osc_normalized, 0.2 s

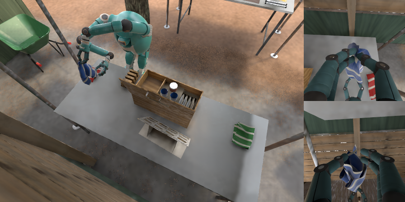R 578 -59 200, 100 -1 -9, 1 100 0, 29, tips 0 -24 146, 12 23 147, -12 23 147. L 667 -54 444, 70 -2 -71, -3 -100 0, 0, tips 0 13 145, 12 -2 146, -12 -3 146. Base. Camera 1235 861 1382, -43 -23 -87, -42 91 -3

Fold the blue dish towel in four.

[0.000, 0.000, 0.000, 0.000, 0.000, 0.000, 0.53, 0.000, 0.000, 0.000, 0.000, 0.000, 0.000, 0.000, 0.000, 0.000, 0.003, 0.000, 0.003, 0.000, 0.000, 0.000, 1.00, 0.000, 0.000, 0.000, 0.000, 0.000, 0.000, 0.000, 0.000, 0.000, 0.000, 0.000, 0.000]
